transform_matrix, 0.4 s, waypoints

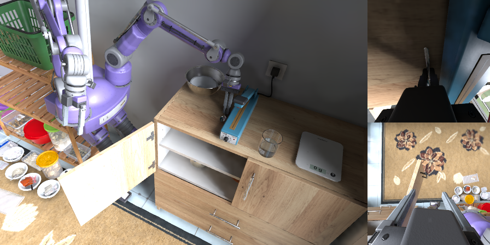R 138 -370 971, -4 -34 -94, -99 11 0, 70. L 578 129 865, 10 -34 -94, 99 6 8, 5. Camera 780 -811 1673, -29 66 -69, 89 45 5
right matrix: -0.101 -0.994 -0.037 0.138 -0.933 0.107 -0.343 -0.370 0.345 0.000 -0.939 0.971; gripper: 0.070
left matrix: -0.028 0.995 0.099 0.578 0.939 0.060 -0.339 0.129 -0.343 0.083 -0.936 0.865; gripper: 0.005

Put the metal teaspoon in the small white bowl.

left matrix: -0.028 0.995 0.098 0.578 0.939 0.059 -0.338 0.130 -0.342 0.083 -0.936 0.886; gripper: 0.000
